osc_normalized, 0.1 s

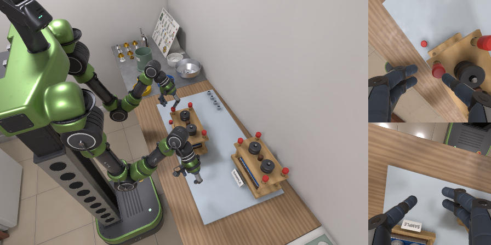R 399 -350 190, 0 0 -100, -32 95 0, 42, tips 0 -30 146, 12 29 146, -12 29 146. L 463 93 225, 0 0 -100, 74 -67 0, 41, tips 0 30 145, 12 -29 147, -12 -28 147. Base. Camera 230 -763 1085, 22 61 -76, 92 -38 -4

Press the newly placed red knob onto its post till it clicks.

[0.000, 0.002, 0.001, 0.000, 0.000, 0.000, 0.33, 0.000, 0.000, 0.000, 0.000, 0.000, 0.000, 0.000, 0.000, 0.000, -0.005, 0.004, -0.001, 0.000, 0.000, 0.000, 0.35, 0.000, 0.000, 0.000, 0.000, 0.000, 0.000, 0.000, 0.000, 0.000, 0.000, 0.000, 0.000]
